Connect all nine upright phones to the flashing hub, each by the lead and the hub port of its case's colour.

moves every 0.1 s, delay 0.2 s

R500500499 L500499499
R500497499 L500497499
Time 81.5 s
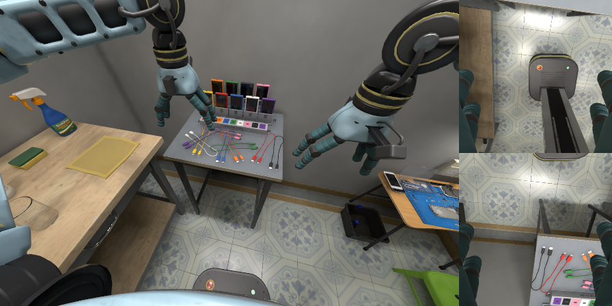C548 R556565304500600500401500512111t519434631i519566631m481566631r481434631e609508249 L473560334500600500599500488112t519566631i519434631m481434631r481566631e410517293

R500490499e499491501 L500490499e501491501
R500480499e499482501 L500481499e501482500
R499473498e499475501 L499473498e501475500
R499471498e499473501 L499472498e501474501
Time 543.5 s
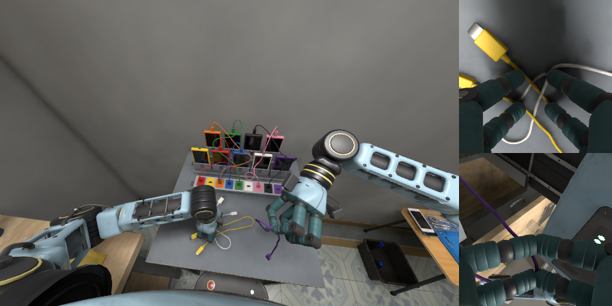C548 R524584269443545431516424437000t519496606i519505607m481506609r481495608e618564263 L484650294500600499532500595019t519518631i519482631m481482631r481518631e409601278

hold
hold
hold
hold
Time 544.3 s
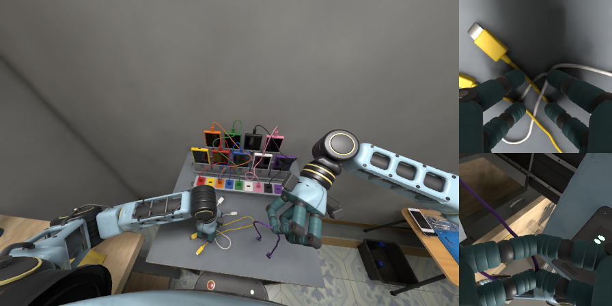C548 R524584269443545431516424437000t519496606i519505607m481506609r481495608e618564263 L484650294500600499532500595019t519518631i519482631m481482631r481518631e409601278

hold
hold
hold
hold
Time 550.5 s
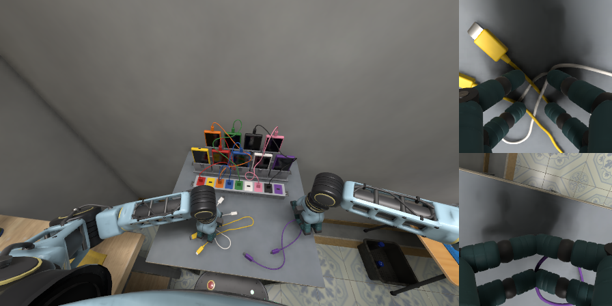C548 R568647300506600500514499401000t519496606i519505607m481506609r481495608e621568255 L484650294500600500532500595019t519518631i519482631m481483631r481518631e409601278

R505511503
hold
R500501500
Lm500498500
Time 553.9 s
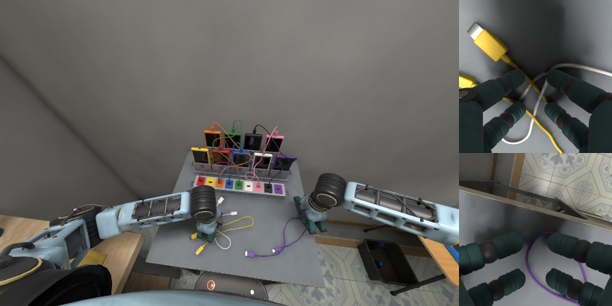C548 R572647302508600501515500401018t519483609i519517609m481517609r481483609e622567254 L484650294500600500532500595019t519518631i519482631m481482631r481518631e409601278

R497470512504520523500
R501475514503526530500
R506479514501528533500
R512481512499528534500
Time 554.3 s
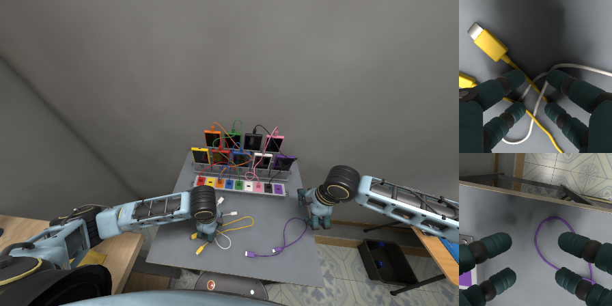C548 R571637305491599505500505400037t519473611i519526611m481526611r481474611e625562246 L484650294500600500532500595019t519518631i519482631m481483631r481518631e409601278

R516482510496527535500
R519482507494526536500
R521482506492525536500
R523482503489524536500
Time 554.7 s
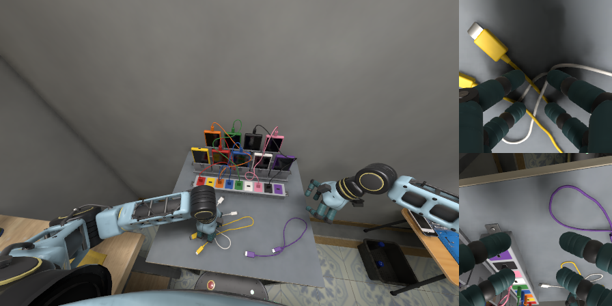C548 R573631309456589511468495405037t519473611i519527611m481527611r481473611e628559236 L484650294500600500532500595019t519518631i519482631m481483631r481518631e409601279

R523481500487522537500
R523480498485520538500
R521480497484517537500
R516483497486512531500
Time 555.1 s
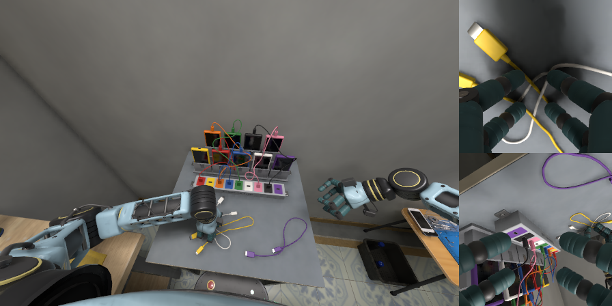C548 R581625310427566517451466419037t519473611i519527611m481527611r481473611e628558231 L484650294500600500532500595019t519518631i519482631m481482631r481518631e409601279

R510487497489508523500
R506491497491505518500
R503492497492504515500e498512503
R503493497492503515500e497517499
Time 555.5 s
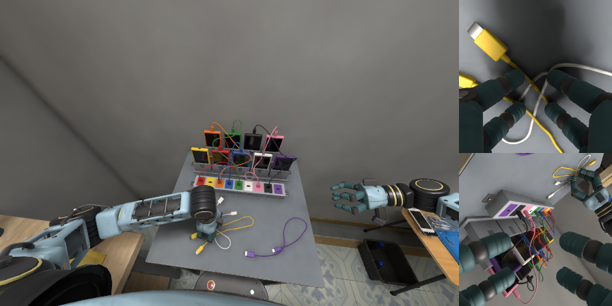C548 R586619310411541520457439434037t519473611i519527611m481527611r481473611e628559232 L484650294500600500532500595019t519518631i519482631m481482631r481518631e409601278

R504497499493503514500e496524499
R505501503493503513500
R504503504495502510500
R501502503497501506500
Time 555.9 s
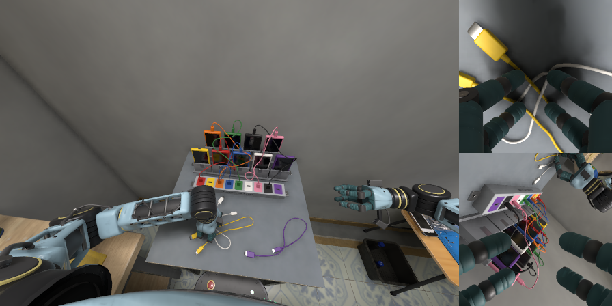C548 R587617309406527521466427441037t519473611i519527611m481527611r481473611e627566232 L484650294500600500532500595019t519518631i519482631m481482631r481518631e409601279

R499501501 Lm500498500
hold
hold
hold
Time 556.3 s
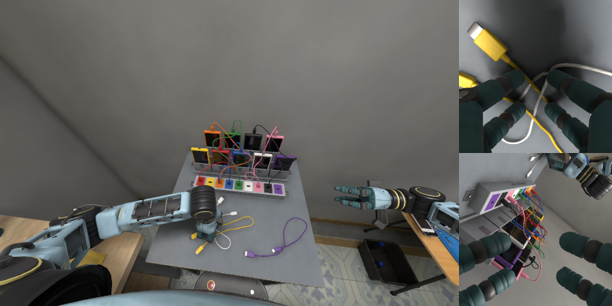C548 R588617310404521521471422444037t519473611i519527611m481527611r481473611e626569233 L484650294500600500532500595019t519518631i519482631m481482631r481518631e409601278

Rt500497504i500503504m500503504r500497504
Rt500487513i500513513m500513513r500487513 Lm500498501
Rt500474518i500527519m500527519r500473519
Rt500467515i500530517m500530517r500469517
Rt500476508i500527509m500527509r500473509 Lm500499501
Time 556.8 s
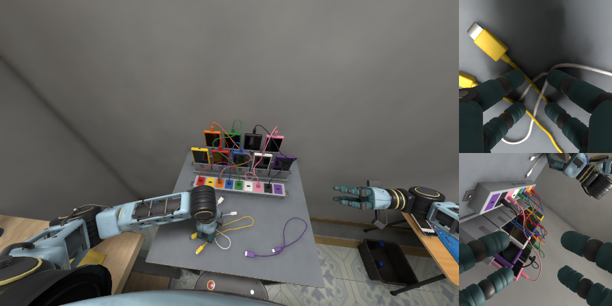C548 R588618310404521521471422444052t519465620i519533619m481533618r481467618e626569233 L484650294500600500532500595019t519518631i519482631m481482631r481518631e409601278

Rt500485501i500517502m500517502r500483502
Rt500494500m500509500r500491500
Lm500499501
Rt500502500i500498500m500498500r500502500
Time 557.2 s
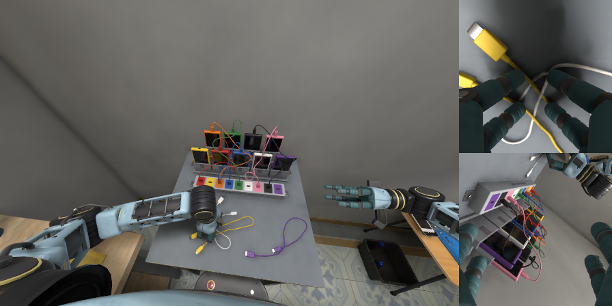C548 R588617310404521521471422444111t519435631i519564631m481563631r481436631e626569233 L484650294500600500532500595019t519518631i519482631m481482631r481518631e409601278

R497498496496501501500t500513500i500488500m500488500r500512500
R494497491490502501500i500488500r500512500
R489498487482504502500t500512500i500488500m500489500r500512500
R484499485475505503500t500512500i500489500m500489500r500511500
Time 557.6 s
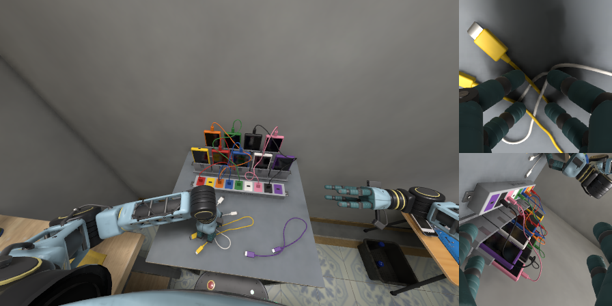C548 R588617310405521521471420448097t519444631i519557631m481557631r481443631e626568233 L484650294500600500532500595019t519518631i519482631m481482631r481518631e409601278

R479501485471506504500t500512500i500489500m500489500r500511500
R475502486470506505500t500512500i500489500m500489500r500511500
R471503486469507505500t500512500i500489500m500489500r500511500
R468504485469507505500t500512500i500489500m500489500r500511500 Lm500498501
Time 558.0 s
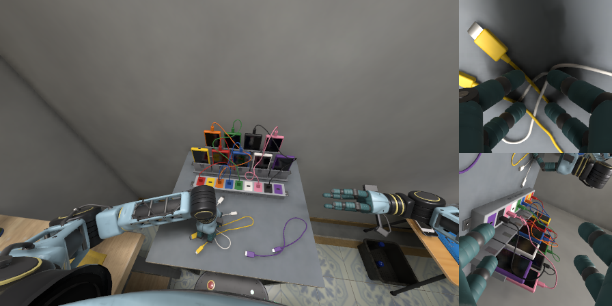C548 R582618305405524520472407477071t519457631i519545631m481545631r481455631e627564229 L484650294500600500532500595019t519518631i519482631m481483631r481518631e409601279

R465506484469507504500t500512500i500489500m500489500r500511500
R463507483470507504500t500512500i500488500m500488500r500512500
R461508482470507504500t500512500i500488500m500488500r500512500
R459509481469507504500t500505500i500488500m500488500r500512500
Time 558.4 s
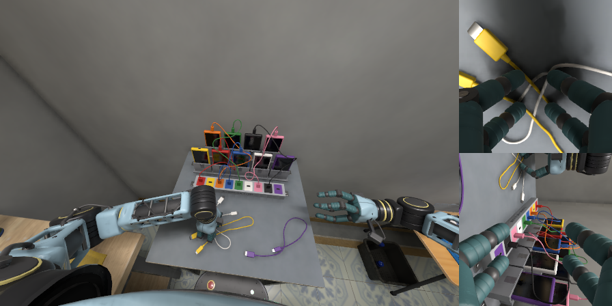C548 R571620300405526519476404514044t519472631i519533631m481533631r481467631e627562227 L484650294500600500532500595019t519518631i519482631m481482631r481518631e409601279

R459510480469508504500t500506500i500489500m500489500r500511500
R458511480469508504500i500494500m500494500r500506500
R458512479470508504500t500503499i500496499m500496499r500504499
R457513479470508504500t500513495i500482493m500482493r500518493
